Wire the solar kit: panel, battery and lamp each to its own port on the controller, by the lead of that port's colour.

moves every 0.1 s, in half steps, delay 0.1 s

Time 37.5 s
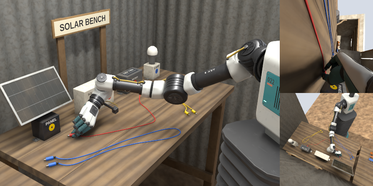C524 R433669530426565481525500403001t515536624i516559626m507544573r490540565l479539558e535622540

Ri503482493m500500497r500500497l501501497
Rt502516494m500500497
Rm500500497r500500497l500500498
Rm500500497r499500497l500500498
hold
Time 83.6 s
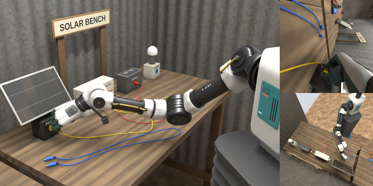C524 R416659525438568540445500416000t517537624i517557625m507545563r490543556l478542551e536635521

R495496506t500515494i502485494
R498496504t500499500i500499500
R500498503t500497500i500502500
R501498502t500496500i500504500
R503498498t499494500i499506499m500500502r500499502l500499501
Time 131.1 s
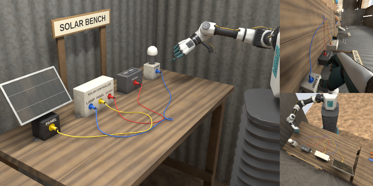C524 R548636683436570533454500411029t515516624i515577625m507543574r490540566l478539560e658597652

hold
hold
hold
hold
hold
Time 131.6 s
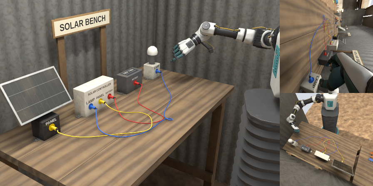C524 R548636683436570533454500411029t515516624i515577625m507543574r490540566l478539560e658597652

hold
hold
hold
hold
hold
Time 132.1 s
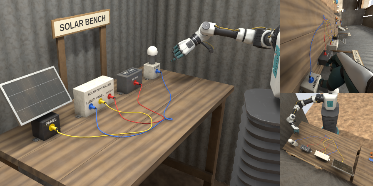C524 R548636683436570533454500411029t515516624i515577625m507543574r490540566l478539560e658597652

done
